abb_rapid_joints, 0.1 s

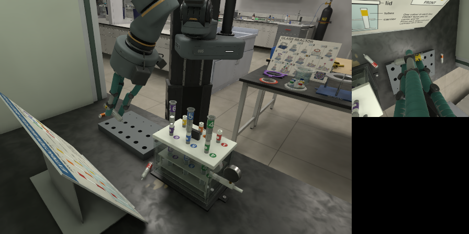R joints 26 0 47 86 -50 65 -9, 512 -364 212, -25 -36 -90, -18 -89 41, 23. Torso joints 866. Camera 1062 -300 485, -86 17 -48, 17 98 5
MoveAbsJ [26.0,-0.1,47.3,86.2,-49.6,64.7,-9.2], vmax, fine, tool0;
g_MoveTo 22.6;
Set_torso [866.0];

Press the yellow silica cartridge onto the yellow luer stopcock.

MoveAbsJ [21.1,-1.8,46.8,86.0,-60.6,75.7,-5.7], vmax, fine, tool0;
g_MoveTo 0.0;
